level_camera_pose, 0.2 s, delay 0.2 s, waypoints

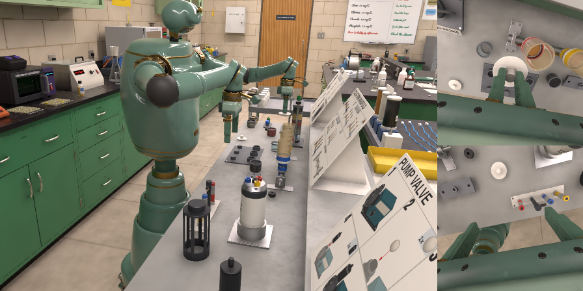R 55 368 1168, 0 100 0, -25 0 -97, 110. L 335 397 1676, 0 100 0, -24 0 -97, 16. Base. Camera 645, 1 33 94, 100 -3 0
R514592542500600500475500403110 L584599669500600500476500403016 B500500500

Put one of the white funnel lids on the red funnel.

L587595655500600501475501403001
